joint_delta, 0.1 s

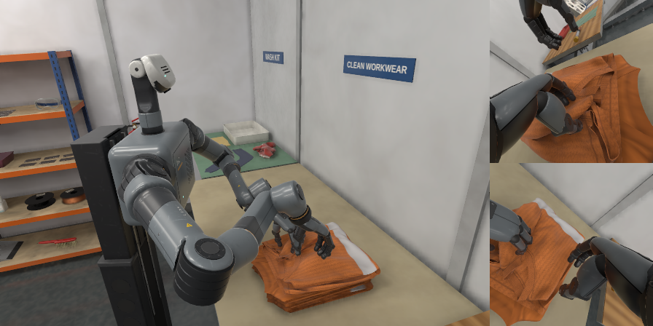R joints 52 67 -67 130 47 -68 62, 499 -114 192, -16 -6 -99, 94 29 -17, 50, tips 17 14 124, 27 80 124, 6 80 124, -16 80 121. L joints 24 52 -65 126 14 -51 46, 448 30 98, 6 -7 -100, -78 62 -9, 42, tips 17 -17 124, 26 -76 125, 6 -76 125, -15 -76 121. Torso joints 733. Base. Camera 358 -856 791, -4 92 -38, 100 2 -6

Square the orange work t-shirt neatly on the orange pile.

R500500500500500500500501t500499499i499500500m500500500r500500500 L483488501491464497519499t500501500i500501500m500500500r500500500 B500500500
